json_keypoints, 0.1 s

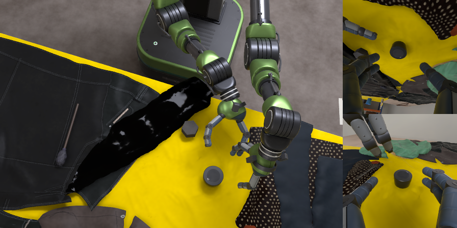R 737 308 96, 97 10 -23, 13 -98 15, 86, tips 0 -52 145, 12 51 146, -12 52 147. L 808 366 144, 11 -37 -92, 92 40 -5, 78, tips 0 48 145, 12 -47 147, -12 -47 146. Camera 1182 262 1398, -35 -10 -93, -31 95 1
{"right": {"points": [621.3, 296.0, 123.9, 730.3, 359.7, 88.2, 744.6, 255.5, 104.5], "thumb": [0.0, -52.3, 145.0], "index": [11.5, 50.9, 146.5], "middle": [-11.5, 51.6, 146.6]}, "left": {"points": [794.9, 410.2, 255.1, 852.5, 385.5, 141.7, 762.8, 346.6, 146.9], "thumb": [0.0, 48.1, 145.4], "index": [11.5, -46.6, 146.5], "middle": [-11.5, -47.4, 146.3]}}

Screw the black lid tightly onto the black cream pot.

{"right": {"points": [584.9, 292.4, 145.0, 694.1, 356.0, 109.1, 708.1, 251.4, 125.5], "thumb": [0.0, -52.6, 145.0], "index": [11.5, 50.5, 146.2], "middle": [-11.5, 51.4, 146.7]}, "left": {"points": [789.3, 448.5, 297.0, 847.3, 423.9, 183.6, 756.8, 384.7, 188.8], "thumb": [0.0, 48.3, 145.4], "index": [11.5, -47.0, 146.5], "middle": [-11.5, -47.5, 146.3]}}
